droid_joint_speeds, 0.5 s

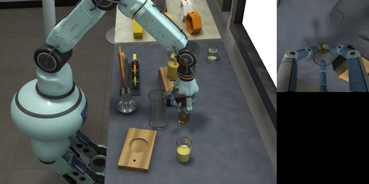R joints 17 29 95 4 48 -118, 486 -153 78, 0 1 -100, -14 99 1, 45, tips 0 -29 146, 27 16 146, -27 16 146. Torso joints 272. Base. Camera 306 -1176 997, 0 78 -63, 100 -3 -4

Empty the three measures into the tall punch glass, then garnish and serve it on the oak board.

[0.01, -0.14, -0.01, -0.13, 0.10, 0.09, 0.79, 0.000, -0.003, 0.002, 0.002, 0.002, 0.002, -0.002, 0.002, 0.001, 0.000, 0.000, 0.000, 0.000]
